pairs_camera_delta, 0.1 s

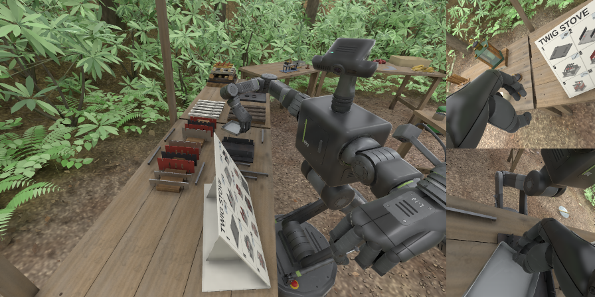R 114 -107 1131, -5 76 65, 82 40 -41, 0, tips 16 40 124, 22 52 126, 4 51 125, -12 50 121, -28 49 110. L 216 168 336, -3 82 56, 98 -7 16, 30, tips 15 -24 124, 24 -70 125, 6 -70 125, -10 -40 66, -22 -39 60. Base. Camera 644, 4 -83 -56

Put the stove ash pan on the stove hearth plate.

R: position x=+10 y=+16 z=-26 rotation rx=+2.0 ry=-11.6 rz=-8.6 thumb thumb_x=+2 thumb_y=+32 thumb_z=-17 index index_x=-4 index_y=-21 index_z=-11 middle middle_x=+1 middle_y=-9 middle_z=-5 ring ring_x=+0 ring_y=-2 ring_z=-2 | L: position x=+0 y=+0 z=+0 thumb thumb_x=+0 thumb_y=+0 thumb_z=+0 index index_x=+0 index_y=+0 index_z=+0 middle middle_x=+1 middle_y=+0 middle_z=+0 ring ring_x=+0 ring_y=+0 ring_z=+0 little little_x=+1 little_y=+0 little_z=+0 | base forward=+0 left=+0 turn_left=+0.0
